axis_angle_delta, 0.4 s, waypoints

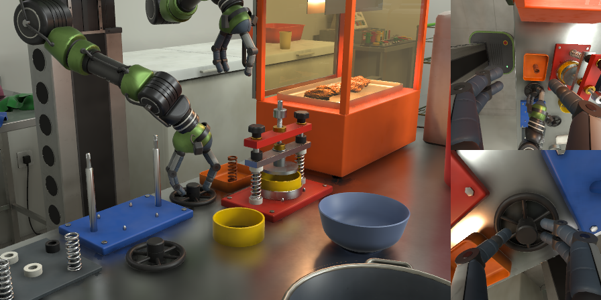R 421 -73 33, 0 0 -100, -51 -86 0, 44, tips 0 -31 146, 12 30 147, -12 30 147. L 369 137 281, 0 0 -100, 100 -6 0, 69, tips 0 44 146, 12 -42 147, -12 -42 147. Base. Camera 1282 -932 488, -63 72 -29, 75 66 0

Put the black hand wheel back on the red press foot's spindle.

right position: 0.0 0.0 0.0; gripper: 2.8; thumb: 0.0 0.8 0.0; index: 0.0 -0.8 0.0; middle: 0.0 -0.9 0.0
left position: 0.0 0.0 0.0; gripper: 7.0; thumb: 0.0 0.0 0.0; index: 0.0 0.0 0.0; middle: 0.0 -0.1 0.0
base: 0.0 0.0 0.0
